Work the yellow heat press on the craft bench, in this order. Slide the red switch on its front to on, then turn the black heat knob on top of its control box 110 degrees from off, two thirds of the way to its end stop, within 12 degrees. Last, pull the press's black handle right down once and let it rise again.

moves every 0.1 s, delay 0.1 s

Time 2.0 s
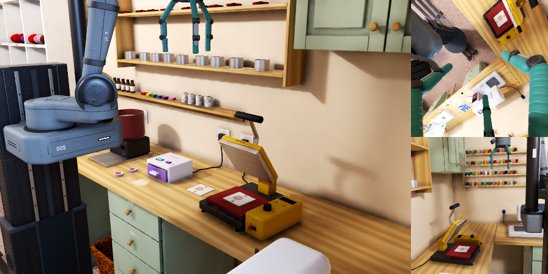C516 R488512517500600501570499571128e439466503

hold
B505500500
B516500500
B527500500
B528500500
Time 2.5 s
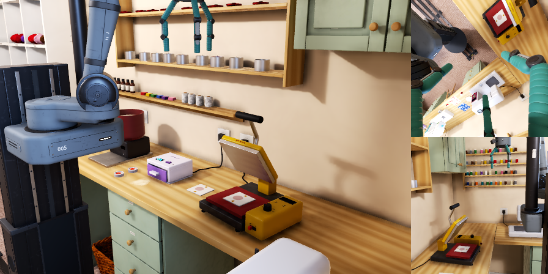C516 R490512515501600500570499571128e441466501

B518500500
hold
hold
hold
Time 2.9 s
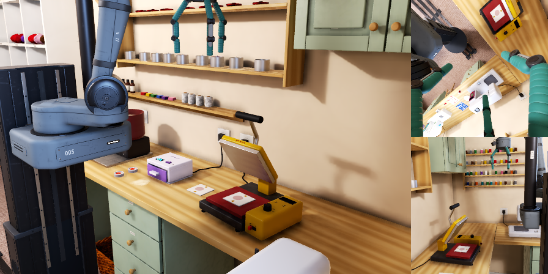C516 R497512509500600501571499571128e447466495

hold
hold
hold
hold
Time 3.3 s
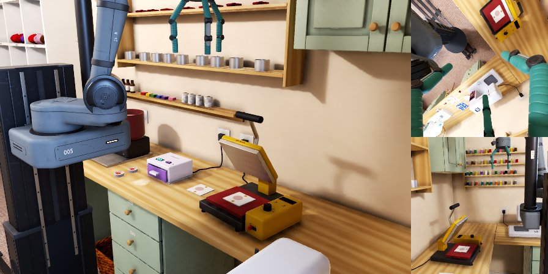C516 R496512509500600501571499571128e446466496

R500508502500500499460
R504519502500500499460
R507531503501500499460
R508539504502500498460
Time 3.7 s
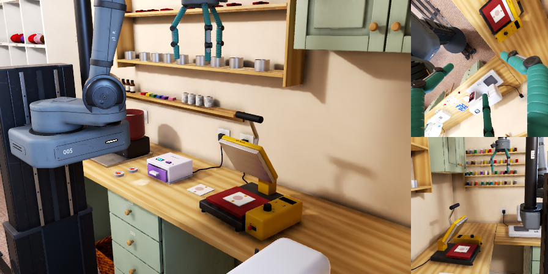C516 R497518510501600501570499571120e445466495

R508545506503500497460
R509549507503500497460
R510551507502500497460
R510551506502500497460
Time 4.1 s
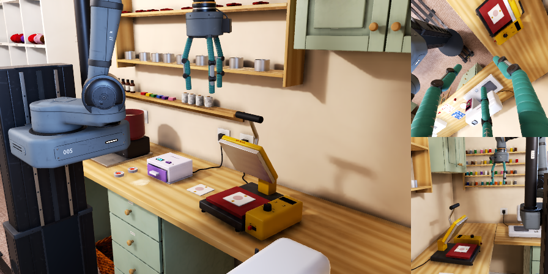C516 R501538513503600504571495571085e442465494

R510551506503500496465
R509551506503500496500
R509550506502500497500
R510551506502500497500
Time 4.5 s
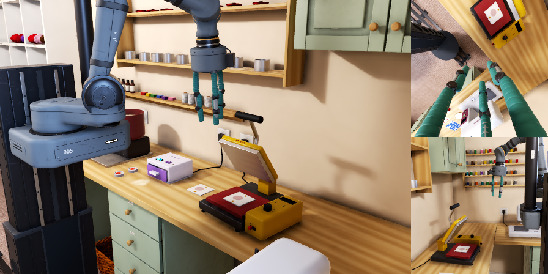C516 R505560515507600506571491570049e446466495

R510551507503500496500
R510551506
R509551506502500497500
R509551507502500496500
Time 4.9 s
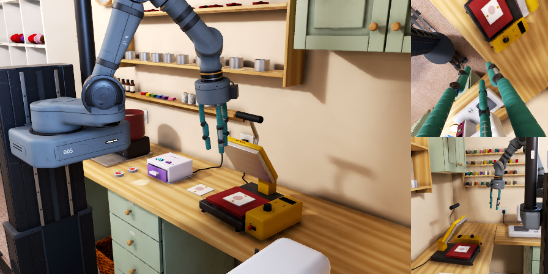C516 R509583518510599509571487570045e458470498

R510551507503500496500
R510551507503500497500
R510551505502500497500
R510551505502500496500
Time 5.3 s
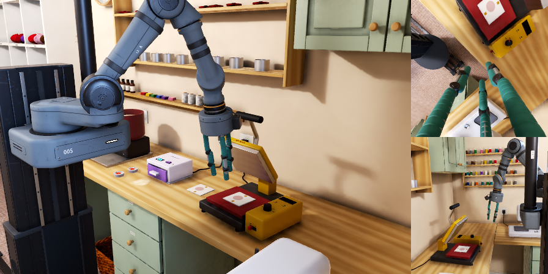C516 R514605521514598512570482569045e474479502

R510551505502500496500
R509550505502500497500
R509547506503500497500
R508543507
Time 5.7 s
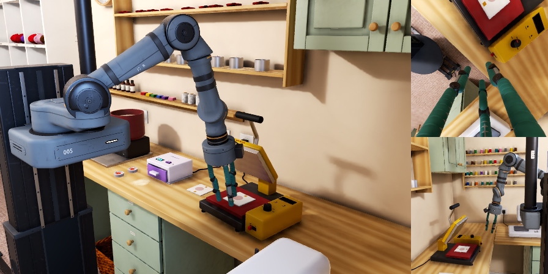C516 R518627523517598513570478568045e483499503

R506533505502499498500
R505523504502499498500
R503512502
hold
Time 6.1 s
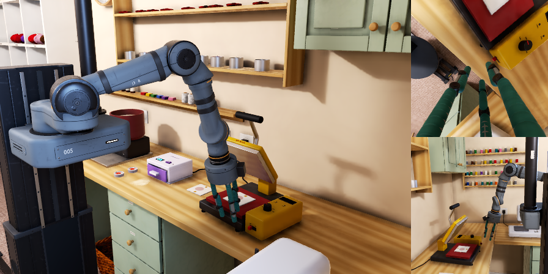C516 R520640525519597515569475568045e483515502

R501500500501500499500
hold
hold
R502505502
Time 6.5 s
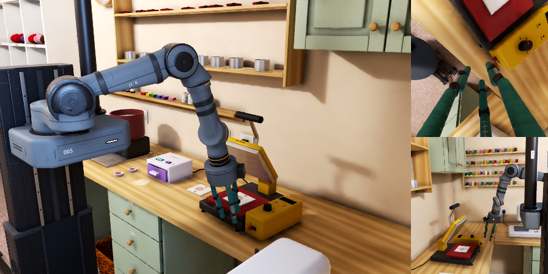C516 R520640525520597516569474568046e482517501

R504512505
R507521507
R509527508
R508530509
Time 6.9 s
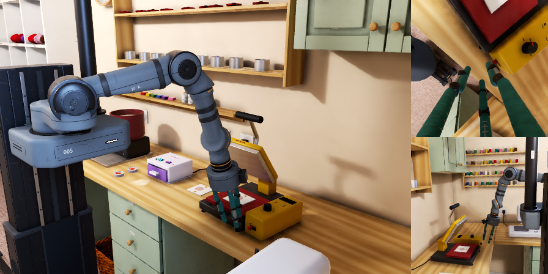C516 R522647527520597516569474568045e484522503

R508527508
R509519503
R510510498
R509504494
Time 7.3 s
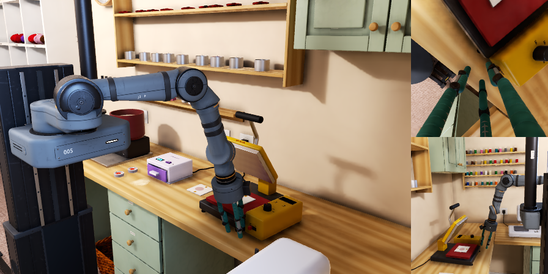C516 R526657529520597516569475568045e488533505

R507501492
R506500492
R506500493
R503499496
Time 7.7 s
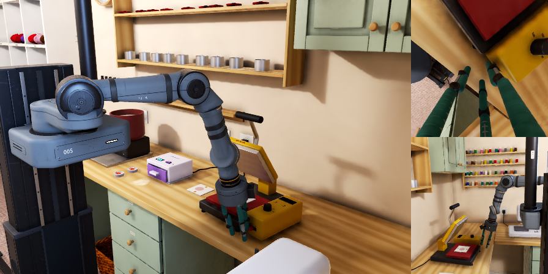C516 R529658526520597516569474568045e490534503

R499498499
R496492500500501500500
R494484500499502501500
R497471499498506505500
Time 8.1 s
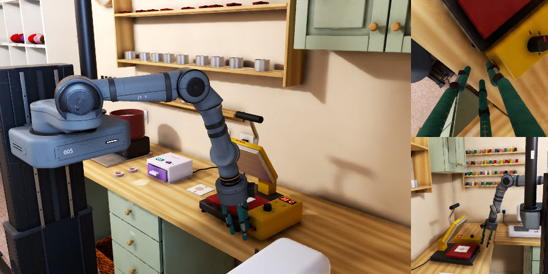C516 R529655525520597516570474567045e489533502

R502461498498510509500e524454514
R508462502498512511500e524458516
R511468505497512511500e520470519
R518475512497511510500
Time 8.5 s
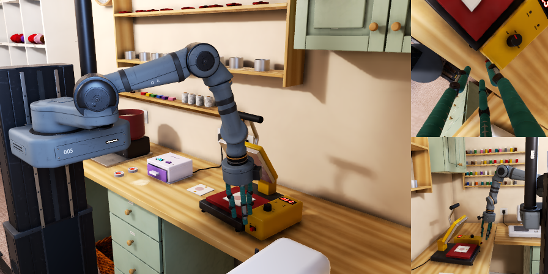C516 R531640526511599513581484557045e496517506

R529484521497510509500
R537493527496509508500
R538498528496508506500
R534499525498506505500
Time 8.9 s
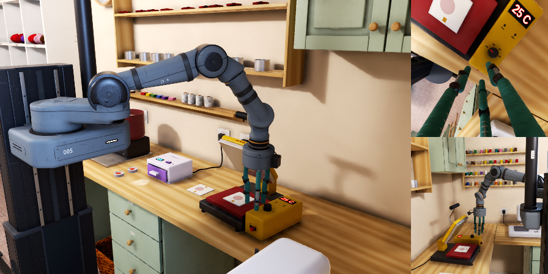C516 R544634535499600508589498545045e503518516

R524499518499505503500
R516499512499503501500
hold
R503500502
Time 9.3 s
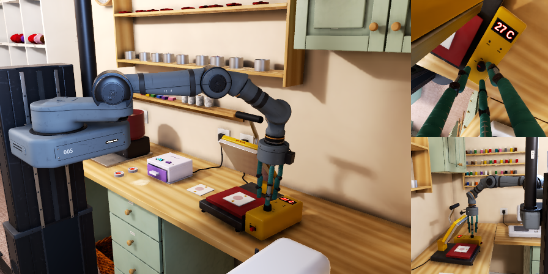C516 R553633542494600506592503540045e506534523

hold
hold
R496500496501500499500
R489500491501498498500
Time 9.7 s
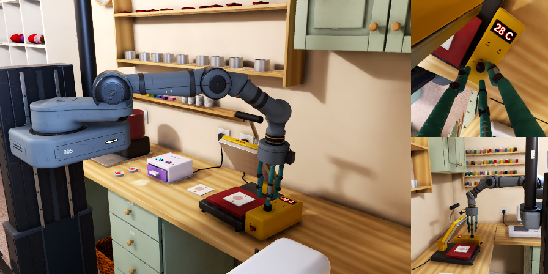C516 R553634542495600506592502540045e506534524

R479501483501496497500
R470501477502494495500
R464501472502493494500
R462504471502492494500
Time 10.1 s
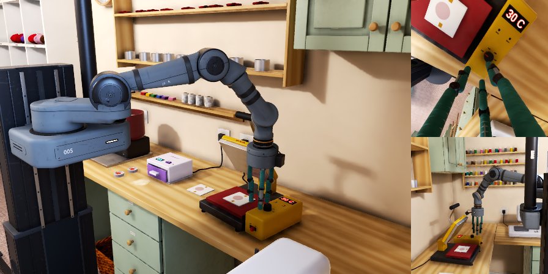C516 R543634534501600508589495546045e504521518

R466514478502491494500
R472524485503490493500
R483533494502490492500
R491537500502490492500
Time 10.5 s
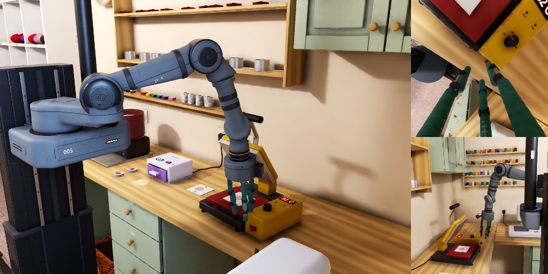C516 R530641525511599512581484557045e498514509

R496537506502490493500
R498533507502492494500
R502522504502495496500
R507510499502497498500
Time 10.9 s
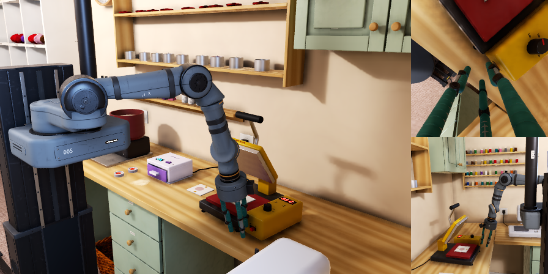C516 R528656527519597515571476566045e491531505

R509503495
R507501494
hold
R500498499
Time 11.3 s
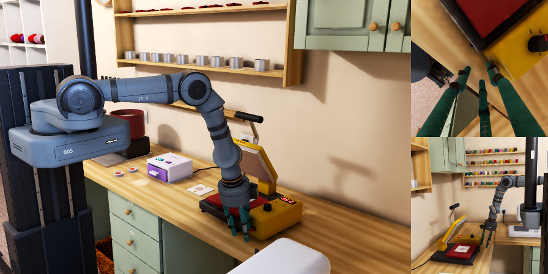C516 R531658525519597517569474567045e490535502

R496492501
R493484501500502501500
R497471499499507505500
R502460498498510509500e524453514
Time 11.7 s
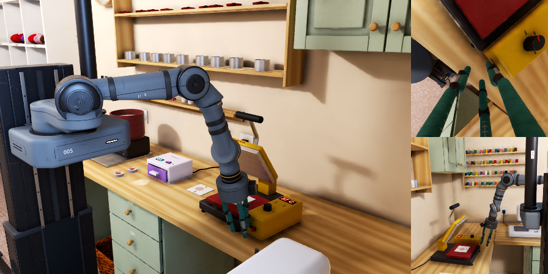C516 R529653525519597516571475565045e489531502

R510460503497512511500e524458518
R515465508496513512500e518472520
R524475516496512511500e517492524
R535486524496510509500
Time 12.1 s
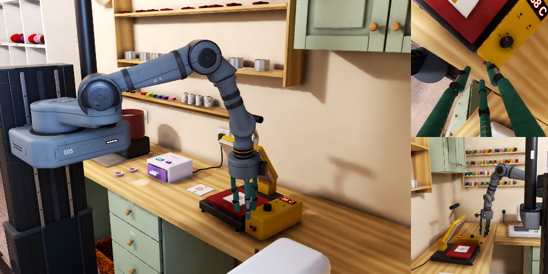C516 R534636527506599512585489552045e498515508

R540495529497509507500
R539499529497508506500
R531499523498506504500
R521499516499504502500
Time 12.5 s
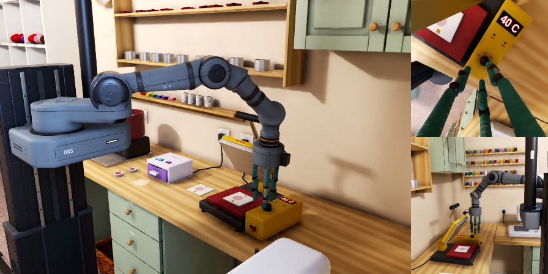C516 R550634539496600508591501542045e505526519

R511499508
R505500504500501500500
R502500501
R501500500500500499500
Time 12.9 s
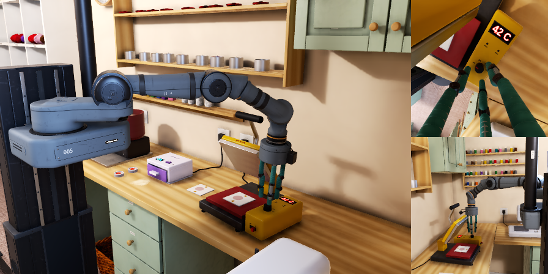C516 R554633543494600507592503539045e506537523

hold
hold
R500507500500500500494
R500513501
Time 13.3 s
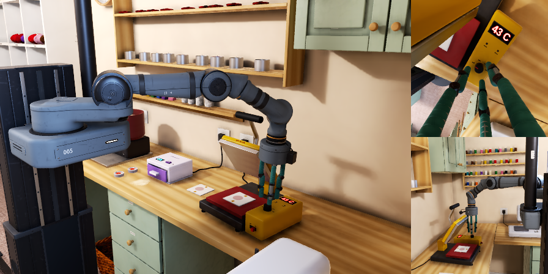C516 R554633542495600507592502539046e506536523

R499516501
R499514501
R499509501
hold
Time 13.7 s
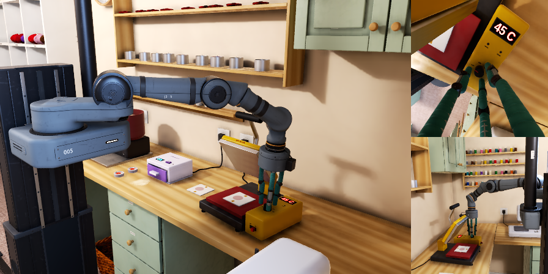C516 R554640543494600507592502539040e506541524

hold
R500500500500500500479
hold
hold
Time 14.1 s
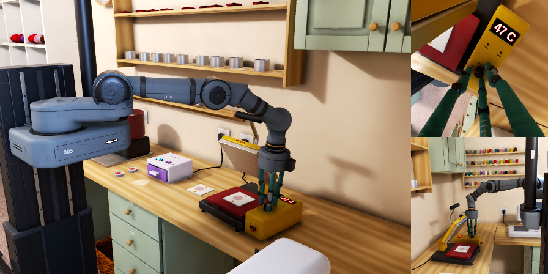C516 R554640543495600507592502539037e506542524

hold
hold
hold
hold
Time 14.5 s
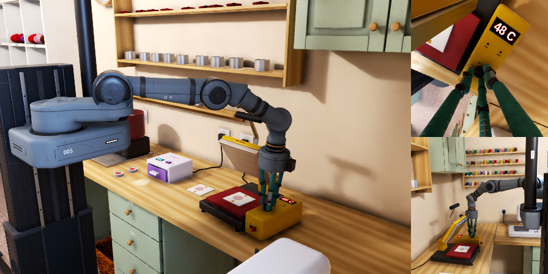C516 R554640543495600507592502539028e506542524

hold
hold
hold
hold
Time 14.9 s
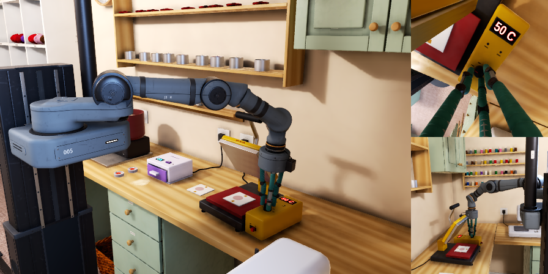C516 R554640543495600507592502539028e506542524

hold
hold
hold
hold
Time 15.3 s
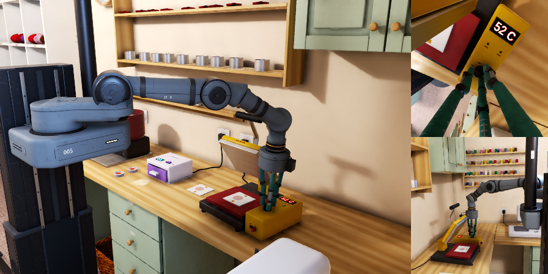C516 R554640543495600507592502539028e506542524

hold
hold
hold
hold
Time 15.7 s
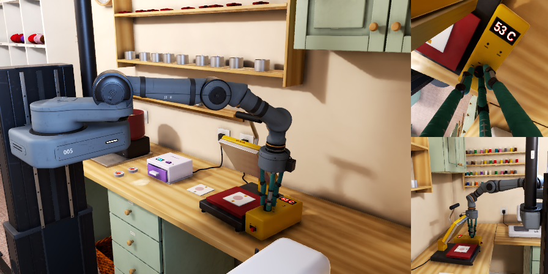C516 R554640543495600507592502539028e506542524

hold
hold
hold
hold
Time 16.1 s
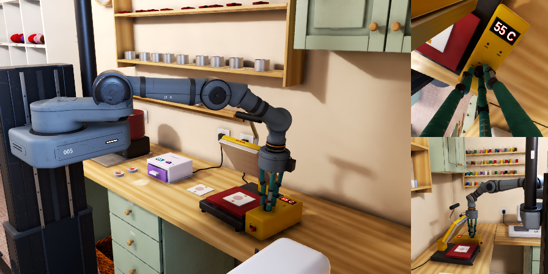C516 R554640543495600507592502539028e506542524

hold
hold
hold
hold
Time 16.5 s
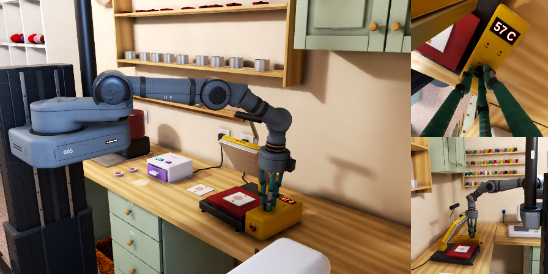C516 R554640543495600507592502539028e506542524

hold
hold
hold
hold
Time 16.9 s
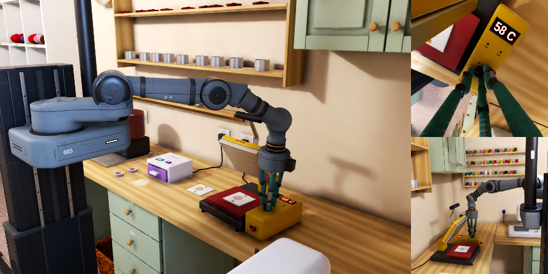C516 R554640543495600507592502539028e506542524

hold
hold
hold
hold
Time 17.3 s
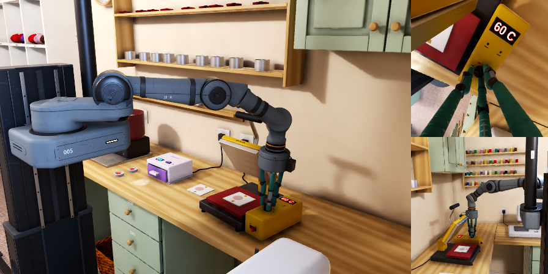C516 R554640543495600507592502539028e506542524

hold
hold
hold
hold
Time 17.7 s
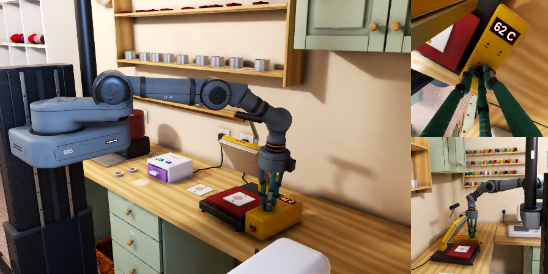C516 R554640543495600507592502539028e506542524

hold
hold
hold
hold
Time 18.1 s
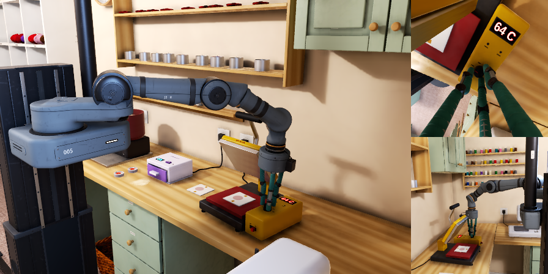C516 R554640543495600507592502539028e506542524

hold
hold
hold
hold
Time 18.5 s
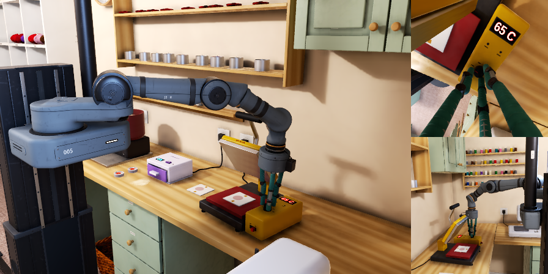C516 R554640543495600507592502539028e506542524

hold
hold
hold
R500500501500503500500
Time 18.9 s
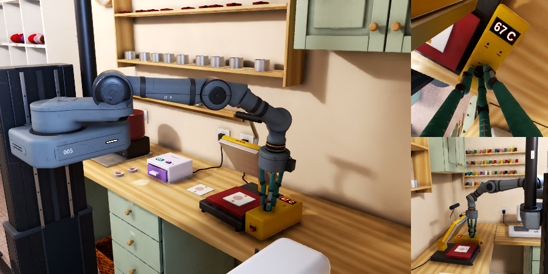C516 R554640543495600507592502539028e506542524

R500500501499517501500
R500500501498534502500
R501500501497547503500
R501500502497552503500
